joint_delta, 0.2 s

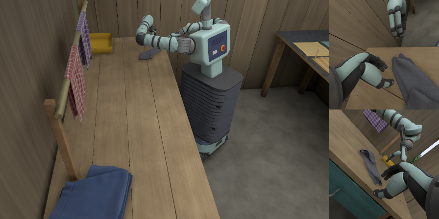R joints 66 63 -59 129 51 -40 49, 473 -34 863, 23 36 -91, 50 76 42, 40, tips 13 13 104, 18 66 105, 4 66 105. L joints 91 51 -63 88 119 -85 8, 569 88 889, -7 20 -98, -30 93 21, 32, tips 13 -17 104, 18 -62 105, 4 -62 105. Torso joints 150. Base. Camera -944 1485 1893, 52 -55 -66, -70 -71 4

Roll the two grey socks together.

R500499500500500499501501t500499500i500500500m500500500 L500501500501499501500499t500500500i500500500m500500500 B501501471
